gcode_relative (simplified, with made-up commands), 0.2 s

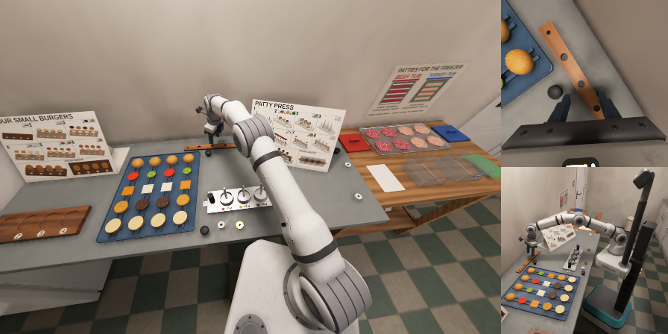R 613 531 69, 3 18 -98, 99 -14 1, 54. Base. Head 15 52. Camera -3 169 684, 60 16 -78, 25 -97 0

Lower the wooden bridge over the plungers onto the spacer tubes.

G91 G1 X-0.7 Y1.6 Z-1.5 A-5.0 B0.3 C13.6 S53.6
